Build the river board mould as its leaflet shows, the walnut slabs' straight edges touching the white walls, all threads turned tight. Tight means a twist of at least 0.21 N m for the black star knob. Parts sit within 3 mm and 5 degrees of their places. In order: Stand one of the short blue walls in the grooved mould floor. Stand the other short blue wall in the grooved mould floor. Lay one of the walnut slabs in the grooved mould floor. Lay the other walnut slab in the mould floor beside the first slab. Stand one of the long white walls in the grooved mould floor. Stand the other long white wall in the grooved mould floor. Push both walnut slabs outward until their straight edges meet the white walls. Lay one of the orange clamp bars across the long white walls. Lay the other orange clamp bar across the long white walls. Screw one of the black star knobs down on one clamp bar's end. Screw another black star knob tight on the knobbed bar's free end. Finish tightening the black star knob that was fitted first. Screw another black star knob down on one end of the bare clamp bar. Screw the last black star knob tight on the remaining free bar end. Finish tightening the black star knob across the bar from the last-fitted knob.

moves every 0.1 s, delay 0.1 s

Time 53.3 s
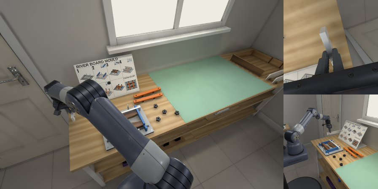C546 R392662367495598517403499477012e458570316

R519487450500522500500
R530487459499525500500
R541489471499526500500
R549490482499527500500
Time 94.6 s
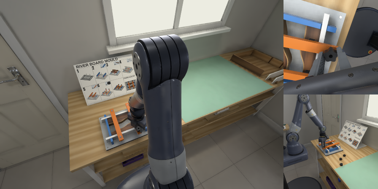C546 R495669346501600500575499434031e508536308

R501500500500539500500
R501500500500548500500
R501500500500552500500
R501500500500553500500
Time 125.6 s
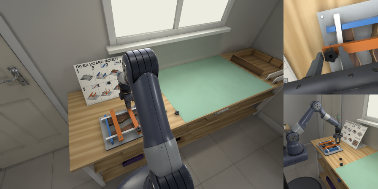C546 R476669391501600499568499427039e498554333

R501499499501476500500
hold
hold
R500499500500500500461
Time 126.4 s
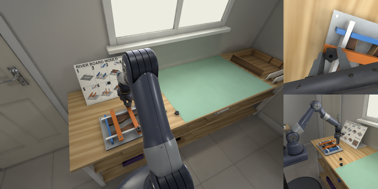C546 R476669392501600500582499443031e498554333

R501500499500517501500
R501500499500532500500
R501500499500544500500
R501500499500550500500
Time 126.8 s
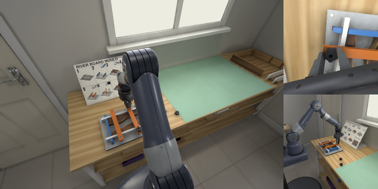C546 R476669392501600500552500414031e498554333

R501500499499553500500
R501500499499554500500
R501500499499554500500
R501500499499553500500
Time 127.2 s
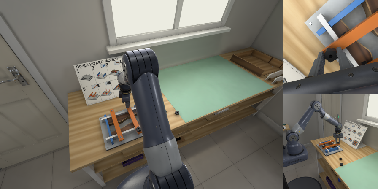C546 R476669392500600500475500403031e498554333

R501500499499555500500
R501500499499554500500
R501500499499554500500
R501500499500554501500
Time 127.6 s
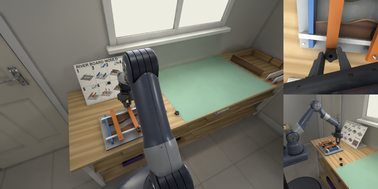C546 R476669392500600500413500451031e498554333

R501500499500554501500
R501500499500554500500
R501500499499554500500
R501500499499555501500
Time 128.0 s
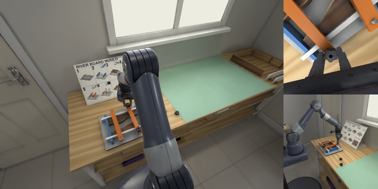C546 R476669392500600500402500520031e498554333

R501500500500554501500
R501500500500554500500
R501500500500554500500
R501500500500554500500
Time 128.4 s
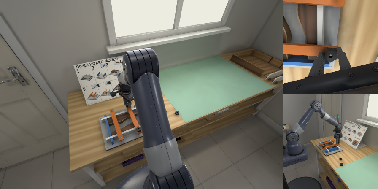C546 R476670392499600500447499585031e498554333

R501500500500553500500
R501500500500554500500
R501500499500555500500
R501500499500553500500
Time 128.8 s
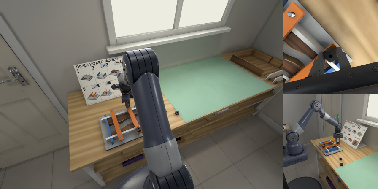C546 R476670392500600501525499597031e498554333

R501500499500547500500
R501500499500538500500
R501500499500523500500
hold
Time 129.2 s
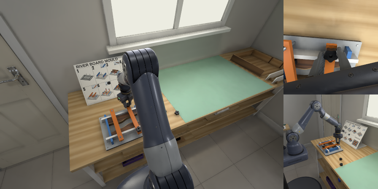C546 R476670392500600501579499561031e498554332

hold
hold
R501500499500500500510
R501500499500500500508
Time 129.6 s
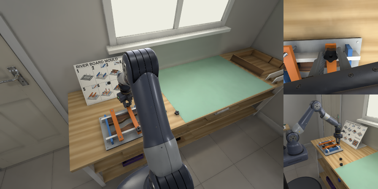C546 R476670391500600501580499560038e498554332

hold
hold
R501499500500491500500
R501499500500477500500
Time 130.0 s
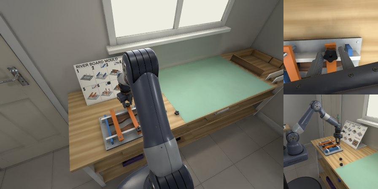C546 R476670392500600501574499568039e498554333

R500499500500464500500
R500499499500454500500
R500499499500449500500
R501499500500449501500
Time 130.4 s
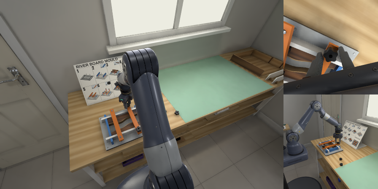C546 R476670391500600501523499597039e498554333

R501499500500449501500
R501499499500448500500
R500499499501448500500
R500499499501448500500
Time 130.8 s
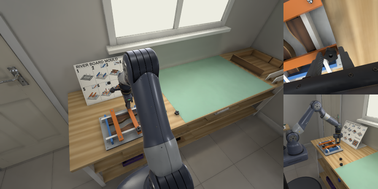C546 R476670392499600501441499580039e498554333

R501499499500448500500
R501499499500449500500
R501499500500449500500
R500499500500449500500
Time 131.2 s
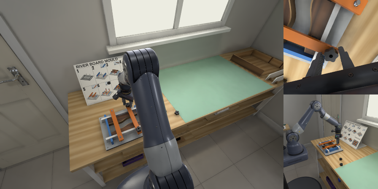C546 R476669392499600500401499516039e498554333

R500500499500448500500
R501500499500448500500
R501499499500448500500
R501499500500449500500
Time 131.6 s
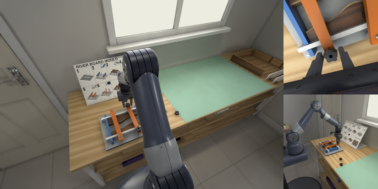C546 R476670391500600499418499443039e498554333

R501499499501448500500
R501499499501448500500
R500499499500451500500
R500499500500457500500
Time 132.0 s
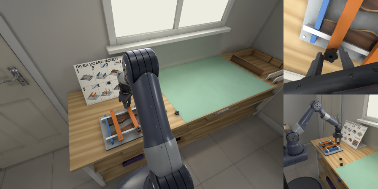C546 R476669391500600500471500404039e498554333

R501500500500470500500
R501499499500486500500
hold
hold
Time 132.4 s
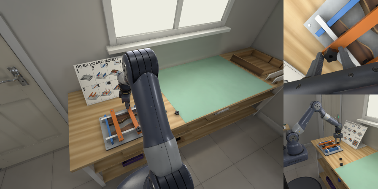C546 R476669391501600499498499400039e498554333

R500500499500500500461
hold
R501499500
R501499499
hold
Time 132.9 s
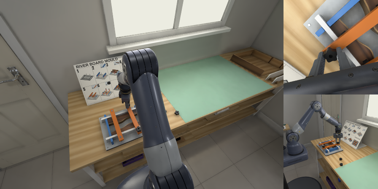C546 R476670391501600499498500400030e498554333

hold
R501499499500509500500
R501499499500523500500
R501499499500536500500
R501499499500546500500
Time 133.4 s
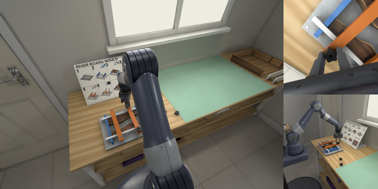C546 R476670391501600499468500405030e498554333

R501499499500550500500
R501499499500551500500
R501499499500551500500
R501499499500551500500
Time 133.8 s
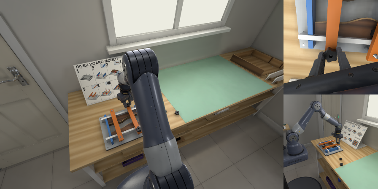C546 R476670391500600500411500454030e498554333

R501499499500551500500
R501499499500552500500
R501499499500551500500
R501499499500552500500
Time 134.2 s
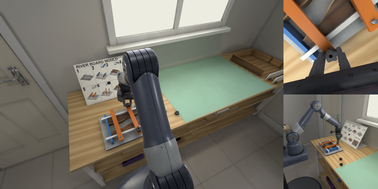C546 R476670391500600500402500519030e498554333

R501499499500551500500
R501499499500551500500
R501499499500551500500
R501499499500551500500
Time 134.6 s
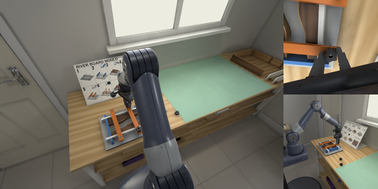C546 R476670392500600500451499587030e498554333

R501499499500551500500
R501499499500551500500
R501499499500549500500
R501499499500544501500
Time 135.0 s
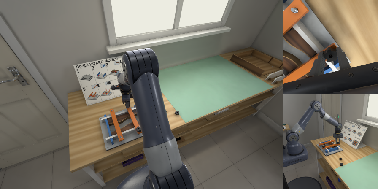C546 R476670392500600501513499599030e498554333

R500499499500532501500
R501499500500516500500
hold
hold
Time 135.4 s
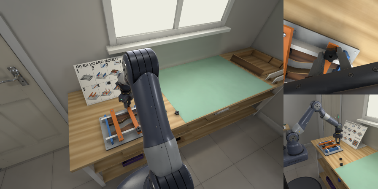C546 R476670392500600500548500588031e498554333

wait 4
R501499501
hold
hold
R501499501501500500510
hold
hold
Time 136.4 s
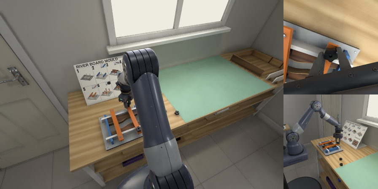C546 R476670392500600501548499587041e498554333

hold
R500493499
R500483499
R502474495500492500500
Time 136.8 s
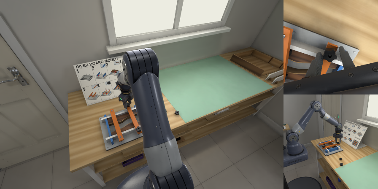C546 R476668392500600501549499587041e499553331

R505470489500478500500
R508475484500465500500
R509485480500457500500
R509494478500452500500
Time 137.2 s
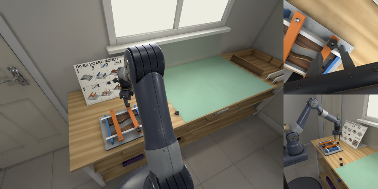C546 R478657387500600501512499599041e502545323

R510498478500451499500
R510499478500451499500
R509499478500451500500
R510499478500451500500
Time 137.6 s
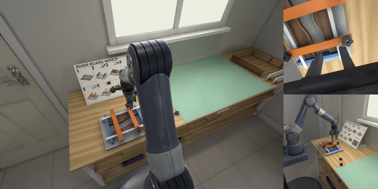C546 R483656376500600501435499576041e504541317

R510500478500451500500
R510500478500451499500
R510499478500451499500
R509499479499452500500
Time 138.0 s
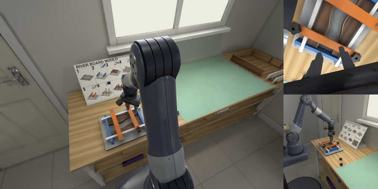C546 R486656368500600501402500522041e507537311

R509500479499451500500
R510500478500451500500
R510499478500451500500
R510499478500451500500
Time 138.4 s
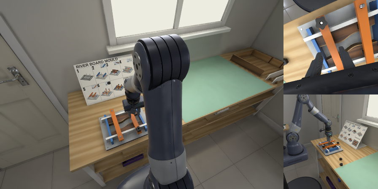C546 R490656359500600500413500451041e509534305

R509501479500451499500
R509504479500451500500
R509507478500451500500
R508513483500461500500
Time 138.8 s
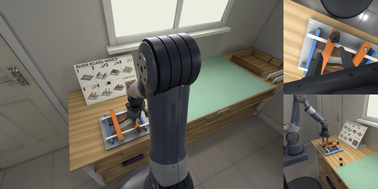C546 R494657350500600500468500405041e511532300

R505521489500476500500
R503525495500489500500
R501524498500496500500
R501516500500499500460
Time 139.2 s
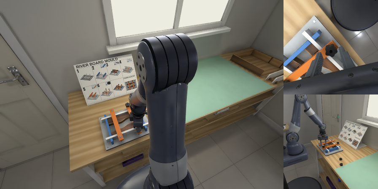C546 R495668346500600500500500400041e509535307

R501507500
hold
R500499500
hold
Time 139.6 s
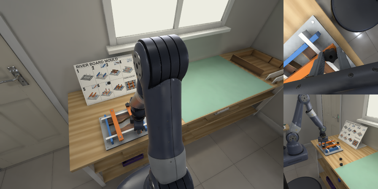C546 R496670345500600500500500400030e508536309

hold
R500499500500509500500
R500499500500524500500
R500499500500537500500
R500499500500546500500
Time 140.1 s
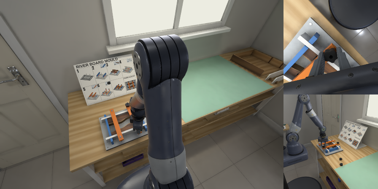C546 R496670345500600500477500403030e508536309

R500499501500551500500
R500499501500553500500
R500499501500552500500
R500499501500553500500
